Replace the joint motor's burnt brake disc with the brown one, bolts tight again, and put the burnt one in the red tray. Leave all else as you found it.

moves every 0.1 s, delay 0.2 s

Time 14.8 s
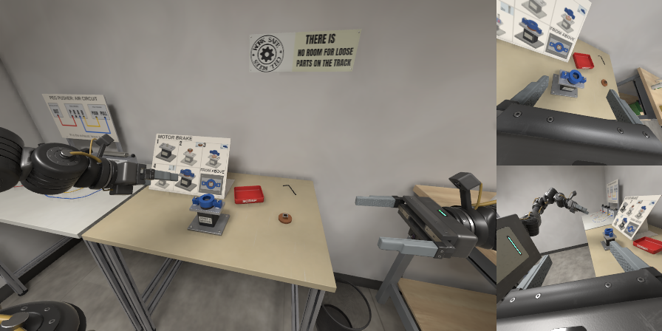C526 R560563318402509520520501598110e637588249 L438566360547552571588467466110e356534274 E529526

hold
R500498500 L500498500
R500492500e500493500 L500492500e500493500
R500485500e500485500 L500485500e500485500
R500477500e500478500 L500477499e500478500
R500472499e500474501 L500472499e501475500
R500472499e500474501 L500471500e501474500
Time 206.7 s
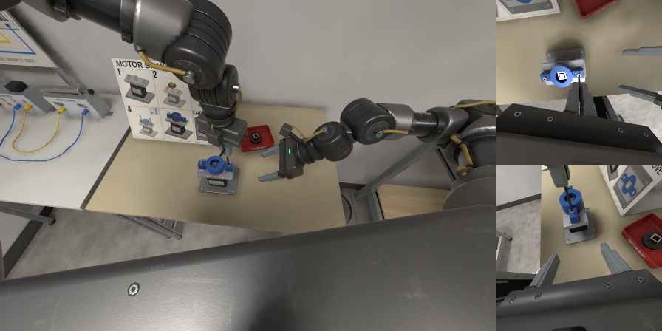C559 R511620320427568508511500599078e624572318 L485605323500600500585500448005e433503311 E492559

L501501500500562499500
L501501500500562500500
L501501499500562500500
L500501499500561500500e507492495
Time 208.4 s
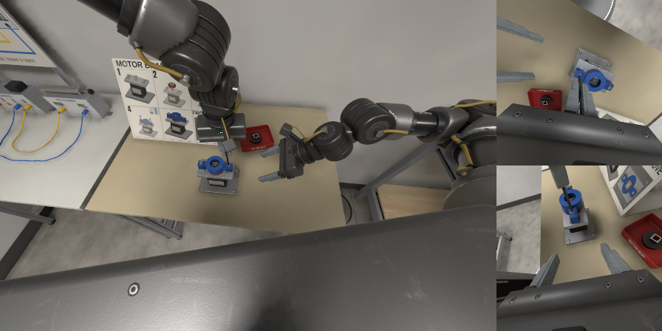C559 R511620320427568508511500599078e624572318 L485605323500600500400500493005e441493305 E492559

L500494500500459500500e495499500
L500498500500446500500e494504504
L501500500500441500500
L501500501500440500500
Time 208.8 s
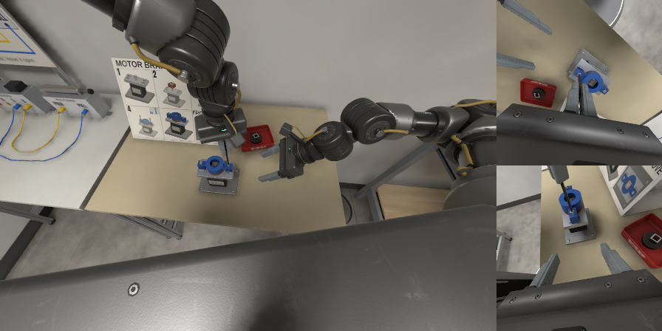C559 R511620320427568508511500599078e624572318 L485603323500600500407500464005e440492304 E492559

L501500501500440500500
L500500501501440500500e493507504
L500500500501440500500
L500500500500440500500
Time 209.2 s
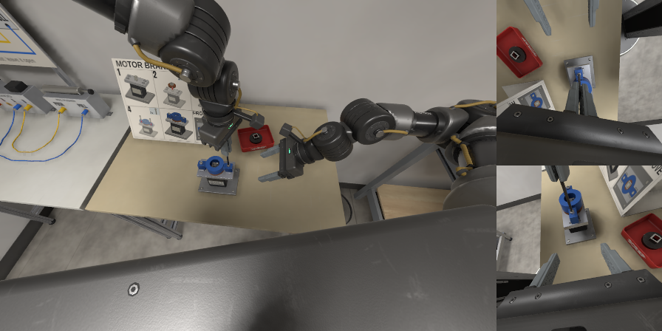C559 R511620320427568508511500599078e624572317 L486603323500600499460499408005e437496307 E492559

L500500500500440500500
L499500501500440500500e495507505
L499500501500440500500
L499500500500439500500
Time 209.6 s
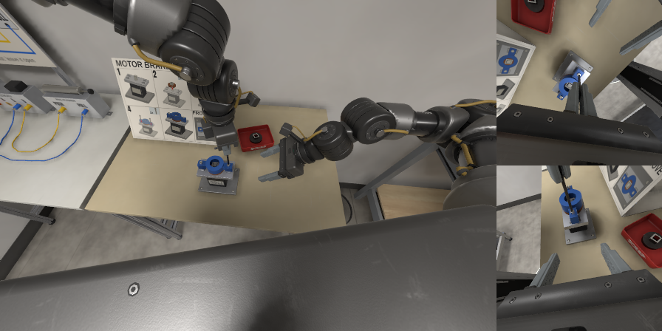C559 R511620320427568508511500599078e624572318 L486603323500600500539500408005e434499309 E492559

L499500499500439500500
L499500500500439501500e497507504
L499500500500439501500
L500500500500440500500
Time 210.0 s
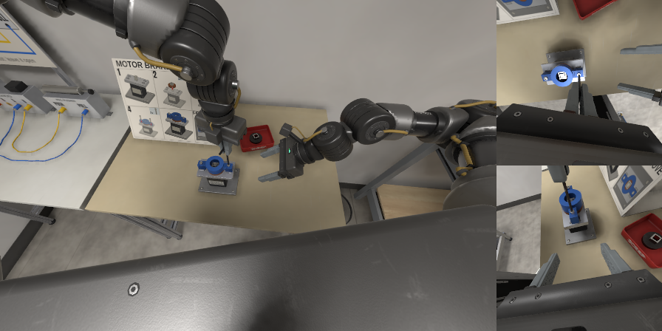C559 R511620320427568508511500599078e624572318 L485603323500600500594500465005e432502311 E492559

L500500499500440500500e495508504
L499501499500440500500
L499500499500439500500
L499500499500440500500e496508503
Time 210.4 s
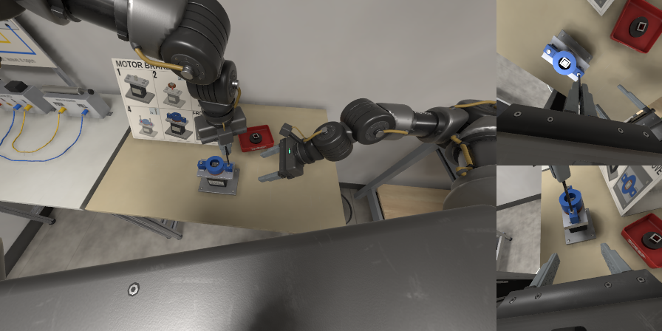C559 R511620320427568508511500599078e624572317 L485603323500600500590500543005e430506312 E492559

L500500499500440500500
L500500499500440500500
L500500499500439500500
L500500499500439500500e498507503
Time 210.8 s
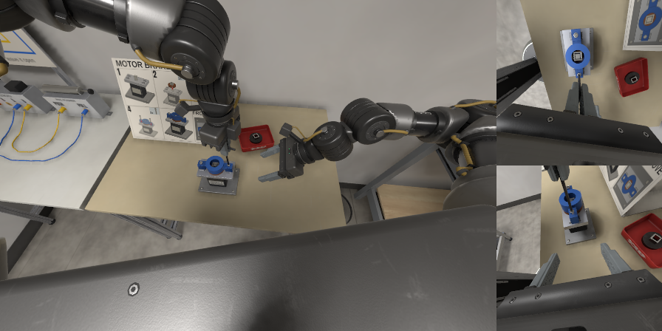C559 R511620320427568508511500599078e624572317 L485603323500600500531500595005e429508314 E492559

L500500500500440500500
L500500500500452500500
L500500499500473500500
hold
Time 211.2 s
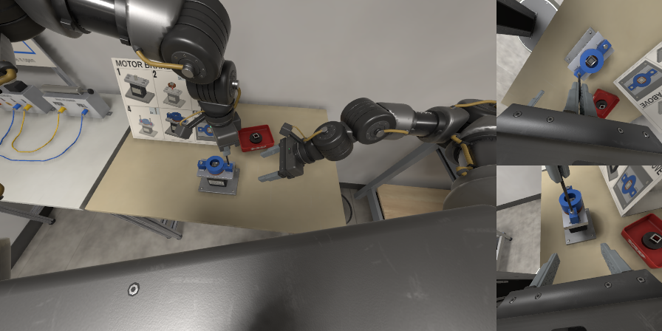C559 R511620320427568508511500599078e624572317 L485603323500600500452500588005e428512315 E492559

L500500500
L500500500500500500500
hold
L500502500
L500504500
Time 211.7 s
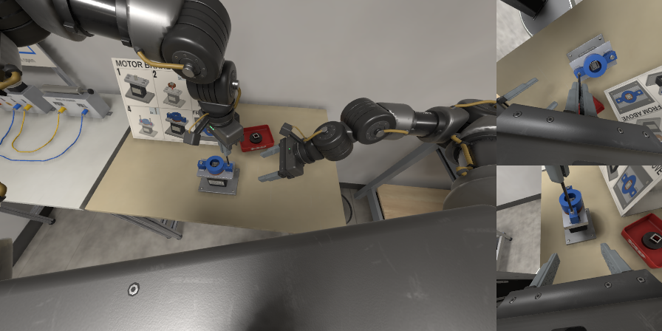C559 R511620320427568508511500599078e624572318 L485603323500600500433500574005e428513316 E492559

L500505500
L500505500500504500500
L500504500500523500500
L500503500500544500500e502494498
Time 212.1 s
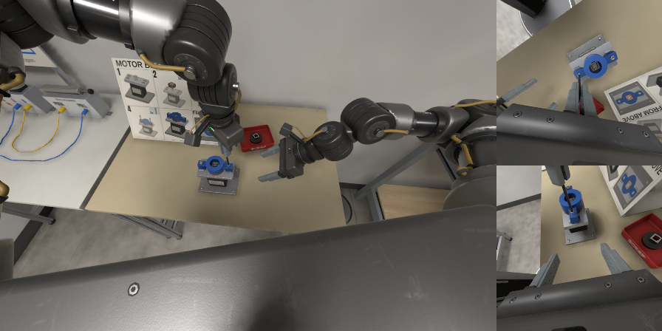C559 R511620320427568508511500599078e624572318 L485604323500600500433500574005e428514316 E492559

L500501500500558500500
L500501501500562500500
L500501501499562500500e503490496
L500501501500562500500
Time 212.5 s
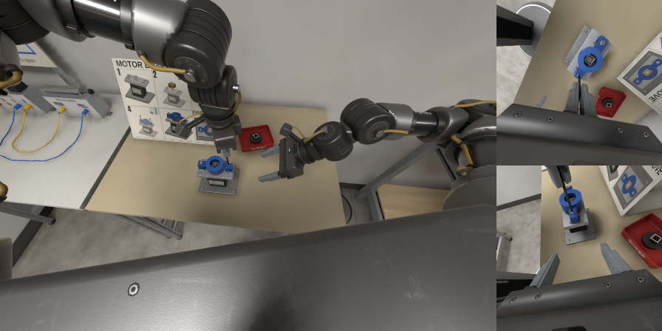C559 R511620320427568508511500599078e624572318 L485605323500600500484500599005e429512316 E492559

L500501501500562500500
L500501500500563500500
L500501500500563500500e504491496
L500501500500562500500
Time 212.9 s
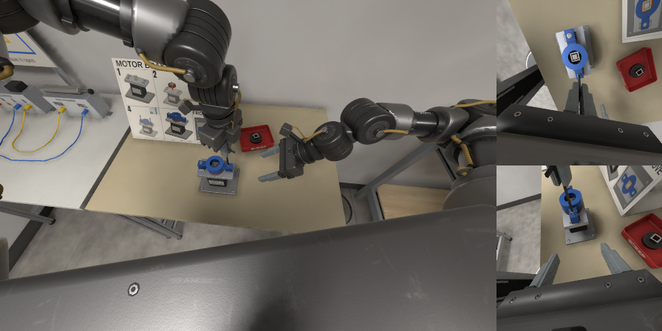C559 R511620320427568508511500599078e624572318 L485605323500600500562500579005e430509314 E492559

L500501500500562500500
L500501500500562500500e506491496
L501501500500562500500
L501502500500562500500
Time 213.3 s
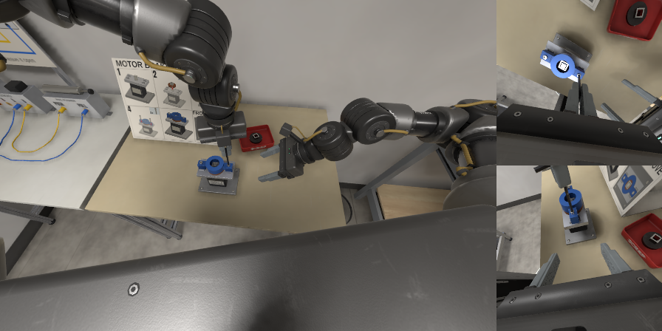C559 R511620320427568508511500599078e624572318 L485605323500600500600500508005e432506313 E492559

L501502500500562499500e506491495
L501502500500561499500
L500502500500561499500
L500502500500562500500
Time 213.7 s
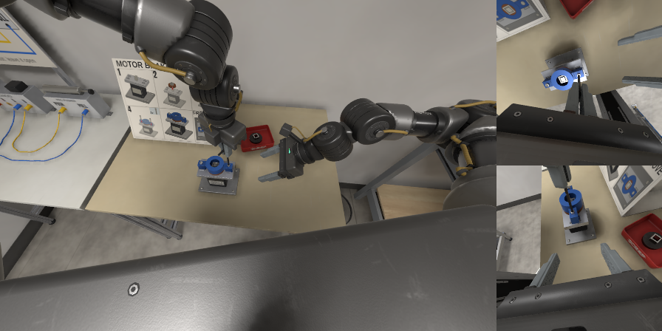C559 R511620320427568508511500599078e624572318 L486605323500600500573500431005e434502311 E492559

L500502500500562500500
L501502500500562500500e508491494
L500502499500562500500
L500502499500561500500
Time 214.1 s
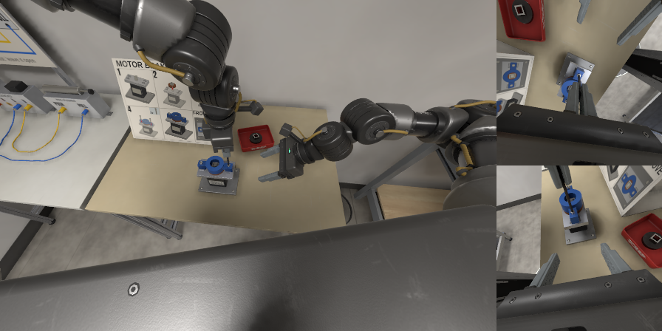C559 R511620320427568508511500599078e624572318 L486605323500600500499500400005e436499309 E492559

L500502499500562500500
L500502500499562500500e508492495
L500502500499562500500
L500502500500558500500
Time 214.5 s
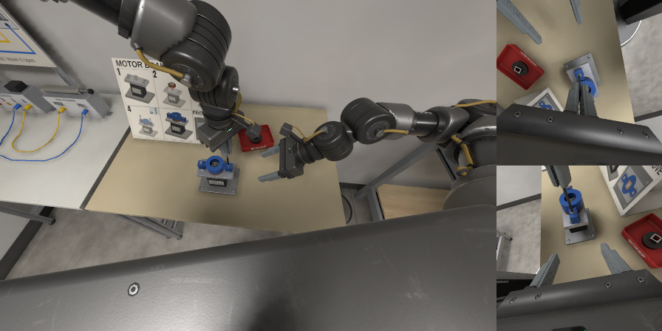C559 R511620320427568508511500599078e624572318 L486605323500600500426500433005e439495307 E492559

L500502499500539500500
hold
hold
hold
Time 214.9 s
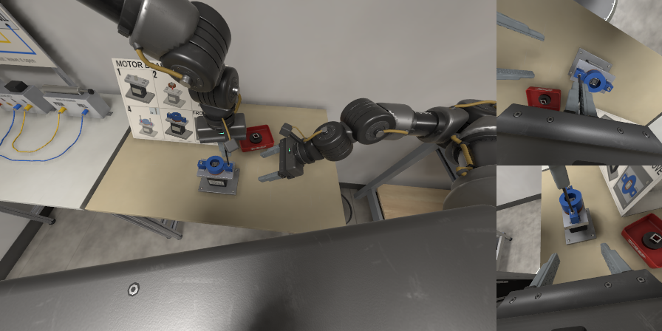C559 R511620320427568508511500599078e624572318 L485605323500600500400500491005e441493305 E492559

L500497500500494500500
L500493500500485500500
L500493500500467500500e495498499
L500496500500451499500e493503502
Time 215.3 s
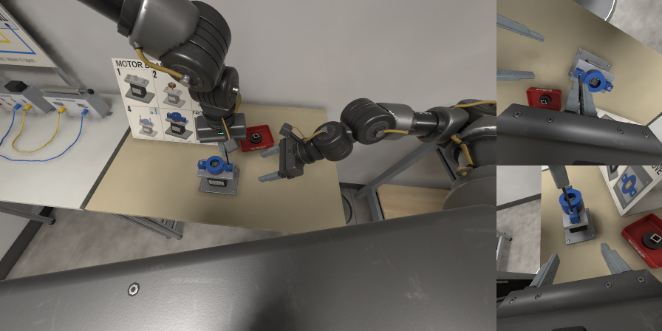C559 R511620320427568508511500599078e624572317 L485605322499600500401500488005e442493305 E492559

L501499500500442500500e493506505
L501500501500441500500
L500501501500440500500
L500501501500440500500e493508506
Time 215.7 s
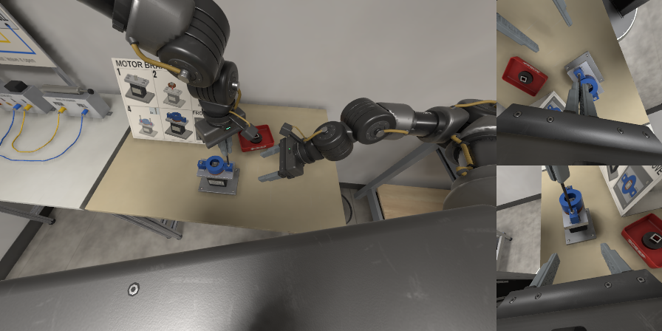C559 R511620320427568508511500599078e624572318 L486603323500600500428500431005e439493305 E492559

L500500500500440500500
L500500500500440500500
L500500500501440500500
L500500501500439500500e495507504
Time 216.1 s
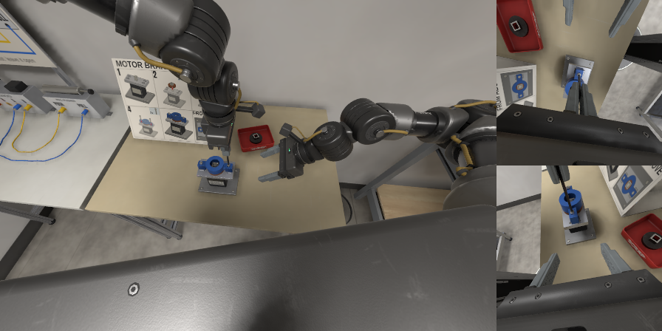C559 R511620320427568508511500599078e624572317 L486603323500600500500500400005e436497308 E492559

L500500501500440500500
L499500501500440500500
L500500500500440501500
L499500500500440501500e496508504
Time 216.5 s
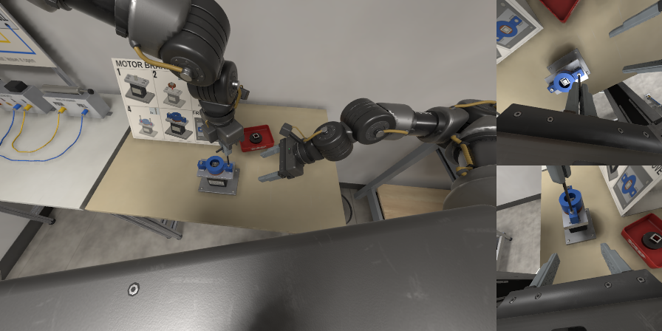C559 R511620320427568508511500599078e624572317 L486603323500600500572500431005e434500309 E492559

L499500499500439500500
L499500499500439500500
L499500499500439500500e496508504
L499500500500440500500
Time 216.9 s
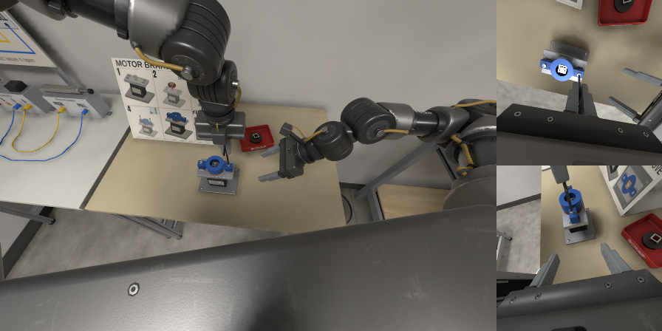C559 R511620320427568508511500599078e624572318 L485603323500600500600500505005e432503311 E492559

L500500499500440500500
L500500499500440500500e497508504
L499500499500440501500
L499500499500439500500
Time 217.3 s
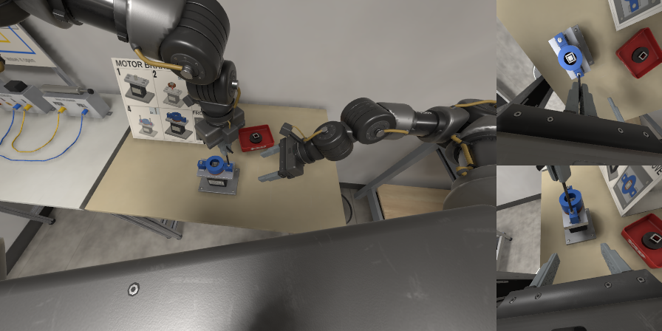C559 R511620320427568508511500599078e624572318 L485603323500600500565500576005e430507313 E492559

L500500499500439500500e497507503
L500501499500440500500
L500500500500440500500
L500500499500443500500
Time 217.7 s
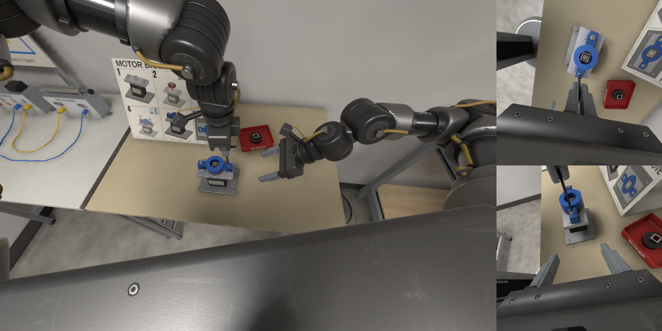C559 R511620320427568508511500599078e624572317 L485603323500600500490500600005e429510314 E492559

L500500500500462500500
L500500500500483500500
L500500500
hold
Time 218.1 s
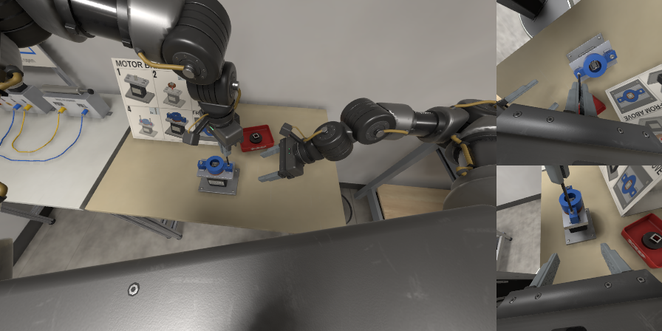C559 R511620320427568508511500599078e624572317 L485603323500600500433500575005e428513316 E492559

hold
L500501500
L500503500
L500505499
L500505499500503500500
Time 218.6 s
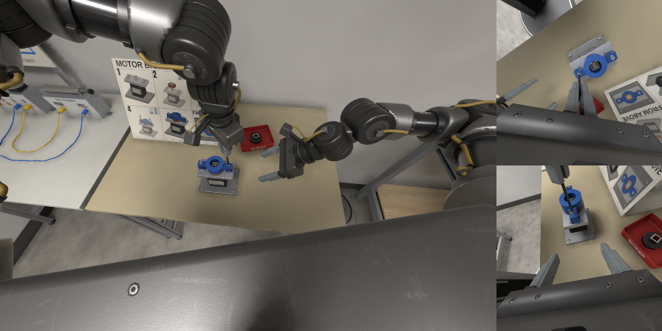C559 R511620320427568508511500599078e624572318 L485604323500600500433500574005e428514316 E492559

L500504500500523500500e501497499
L500504500499544500500e502494498
L500502501499558500500e502491497
L500501501500561500500
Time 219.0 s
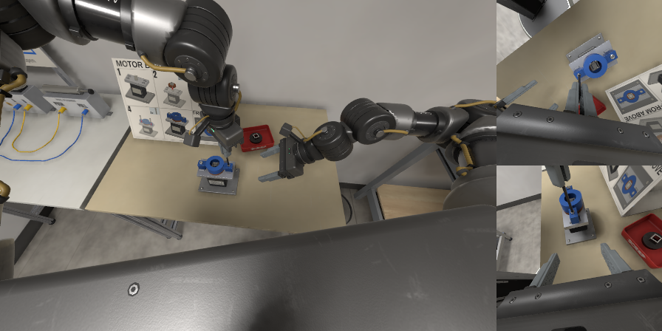C559 R511620320427568508511500599078e624572318 L485605323499600500440499580005e429514316 E492559

L500501500500562500500
L500501500500563500500e503493497
L500501501500562500500
L500501501500562500500e504490496
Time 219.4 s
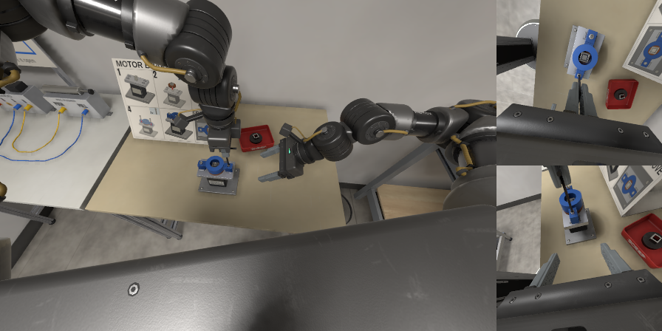C559 R511620320427568508511500599078e624572318 L485605323500600500515500599005e430511315 E492559

L501501500500562500500
L501501500500562500500
L501501500500562500500e505491495
L501501500500562500500
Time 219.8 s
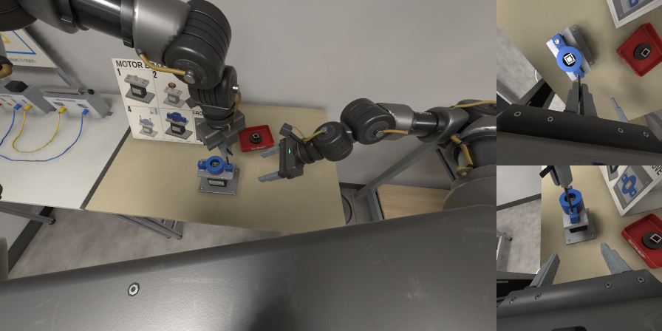C559 R511620320427568508511500599078e624572318 L485605323500600500583500556005e431508314 E492559

L501501500500562499500
L501501500500562499500e505491496
L501501500500562500500
L501501500500561500500
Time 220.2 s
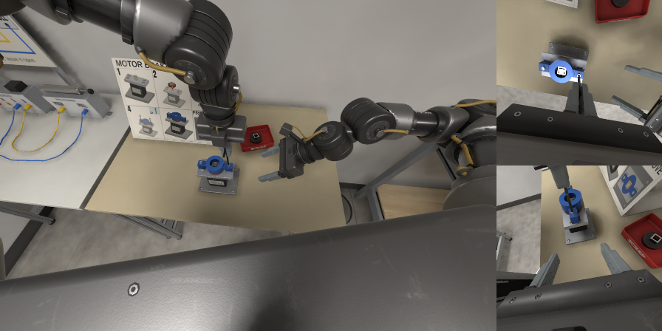C559 R511620320427568508511500599078e624572318 L485605323500600500597500477005e433504312 E492559

L501501500500561500500
L501501500499562499500e505492495
L500501500499562499500
L500501499500562499500
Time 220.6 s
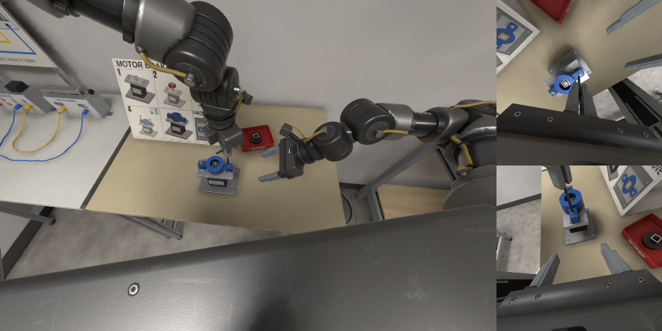C559 R511620320427568508511500599078e624572318 L486605323499600500549501413005e435501310 E492559

L500501499500562500500
L500501499500562500500e509491494
L500501499500562500500
L500502499500562500500
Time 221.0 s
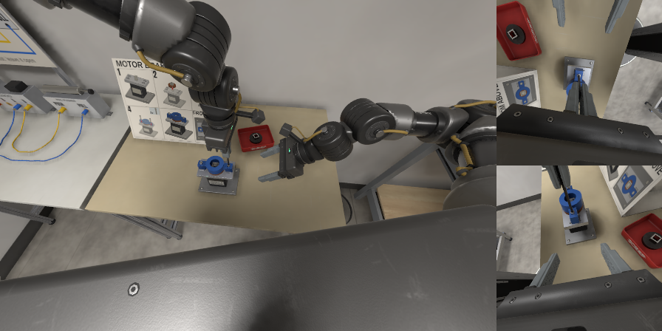C559 R511620320427568508511500599078e624572318 L486605323500600500469500405005e437497308 E492559

L500502499500562500500
L500502500499559500500e509493494
L500502499499540500500
hold
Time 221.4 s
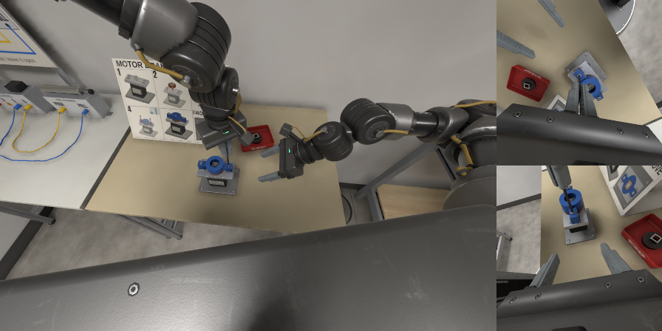C559 R511620320427568508511500599078e624572318 L486605323500600500409500458005e440494306 E492559

L500501499
hold
hold
L500501499500485501500
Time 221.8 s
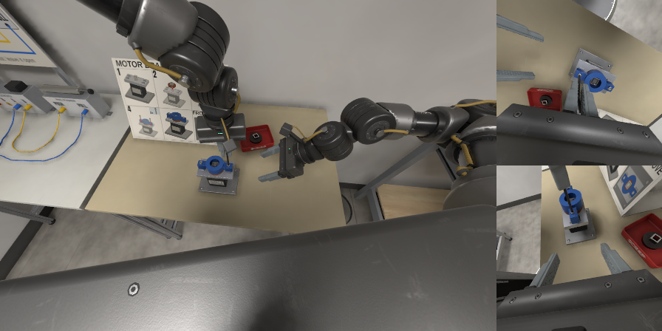C559 R511620320427568508511500599078e624572318 L485605323500600500400500491008e441492304 E492559

L500501499500468501500
L500501500500457500500
R499499501500500501460 L500500500500458500500
R494494503502500503460 L500497500500472500500
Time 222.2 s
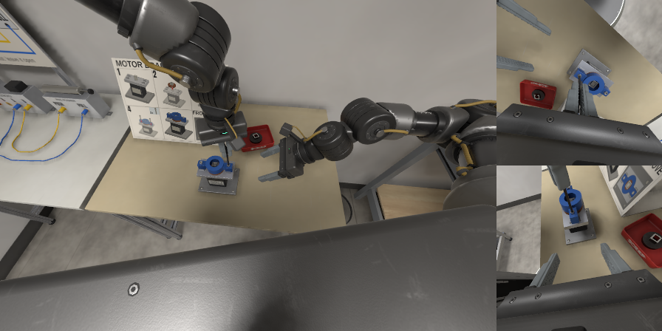C559 R511620320427568508511500599078e624572318 L486605322500600500406500466005e441493305 E492559

R488489506503501507460 L500493500500484500500
R482482509505502511462 L500490500500479500500
R478477511506502514500 L500487501499464499500e490496498
R476473512507502516500 L498486503498453495500e478499500
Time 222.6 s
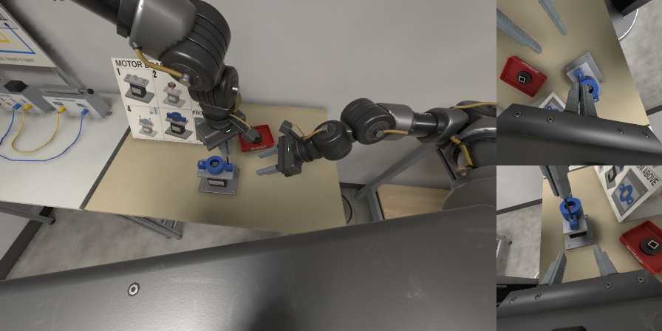C559 R508617322423563510512498599044e624573317 L485605322500600500424500436005e439495306 E492559

R476473512507503516500 L495487507498450491500e463503501
R475474512508503516500 L491493508495451487500e449513504
R475474514507503516500 L489494511491451483500e438520503
R475474515507503516500 L487491514487451480500e429525499
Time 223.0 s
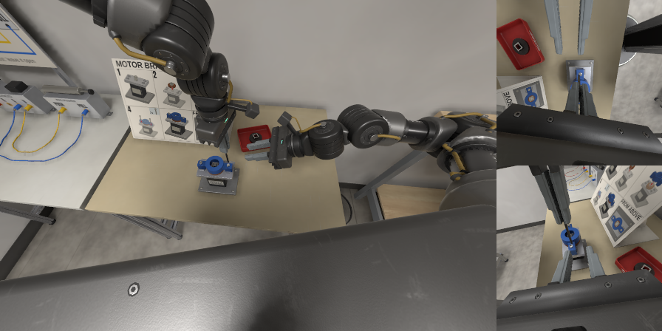C559 R499607327413546518516492598028e623579316 L484601324508600499474501404005e431495307 E492559

R477474514507503516500 L487488515484452478500e427531495
R480477510507502514500 L487487514480454478500e430534491
R485481508505502511500 L487487514477455478500e436537488
R491488505503501506500 L488490513474457479500e445539487
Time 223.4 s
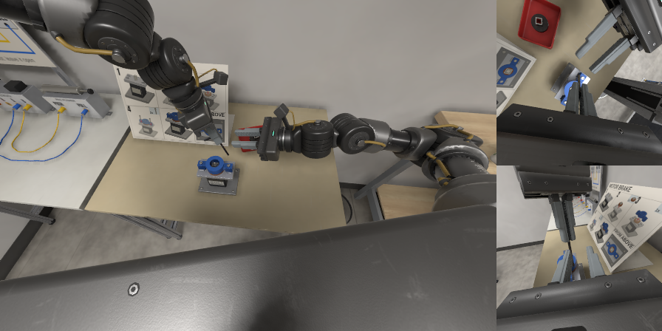C559 R490597332406525524521486597028e619587314 L480597329536593496536482408005e406504306 E492559

L490491513472460481500
L491493511474468484500
L494494509479478486500
R501500499500500501500 L497497506488487491500
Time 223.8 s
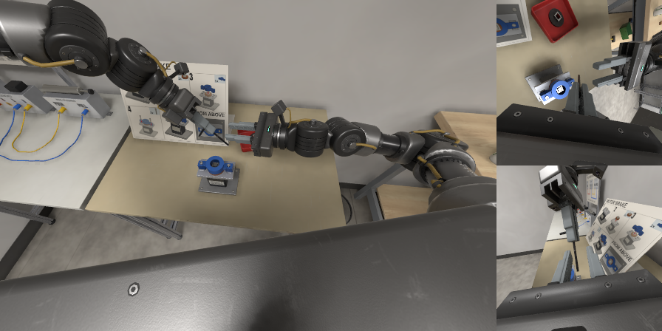C559 R487594334405517526523484596028e616592314 L476593334563577494566442453005e384519301 E492559

L499499502495495496500
hold
hold
hold
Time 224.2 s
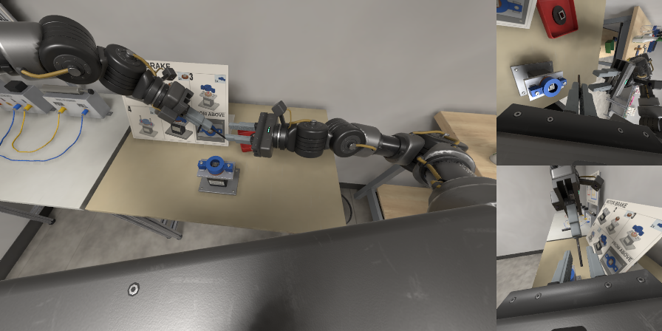C559 R487594334405516526524485596028e616592314 L474592336572569494566430473005e377527299 E492559

hold
hold
hold
hold
R493504501500501500494
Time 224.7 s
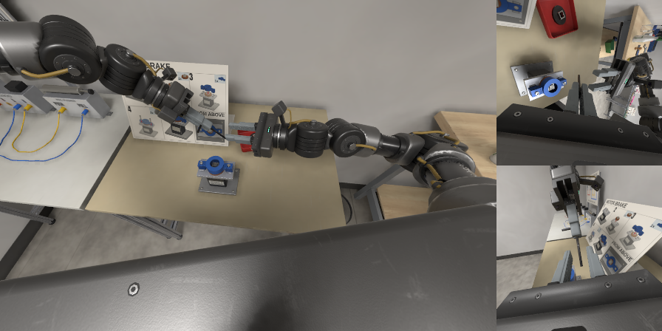C559 R487594334405516526524485596028e616592314 L474592336572570494566430472005e377527299 E492559

R487507502499501499500
R483508503499501499500
R484506504
R487505503500501500500
R491503502
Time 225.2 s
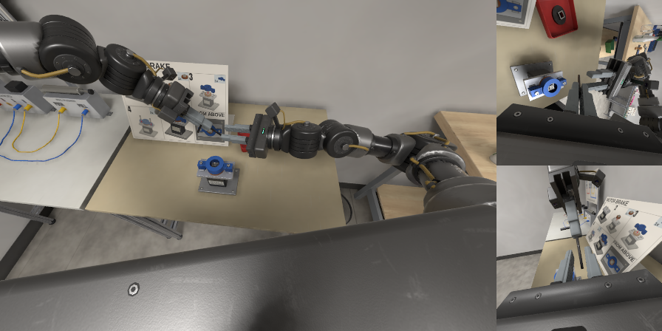C559 R483596335405517527524485596022e612595315 L474592336572570494566430472005e377527299 E492559

hold
hold
hold
R500500500500500500478
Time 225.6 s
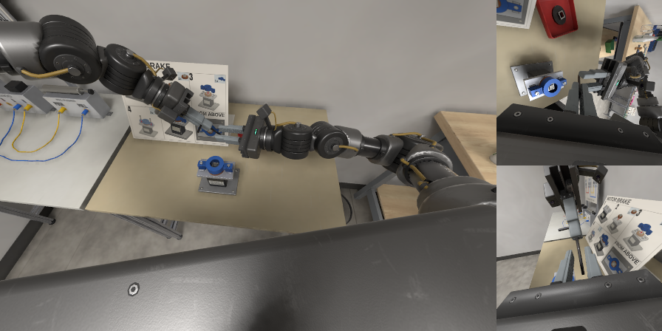C559 R479597336405517528525485596022e608597316 L474592336572570494566430472005e377527299 E492559

hold
hold
hold
hold
hold
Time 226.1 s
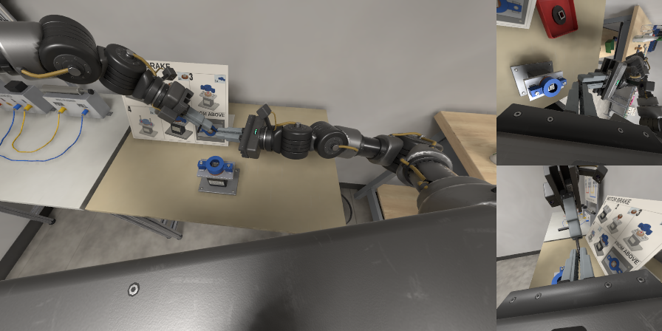C559 R479597336405517528525485596005e608597316 L474592336572570494566430472005e377527299 E492559

hold
hold
L500500500500500500523
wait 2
R500499500
hold
